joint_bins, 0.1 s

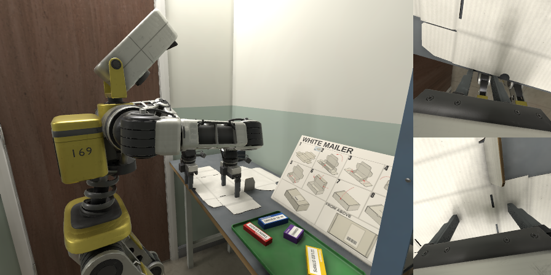R joints 85 11 -109 75 -90 69 -106, 478 -29 15, 0 0 -100, -17 -98 0, 110. L joints 95 28 -124 115 79 -65 81, 346 124 15, 1 10 -100, -14 -99 -10, 40. Torso joints 405. Base. Camera -81 -677 455, 54 81 -23, 83 -56 -1

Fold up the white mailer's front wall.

128 128 128 128 128 128 128 255 130 130 126 138 112 128 143 94 128 128 128 128
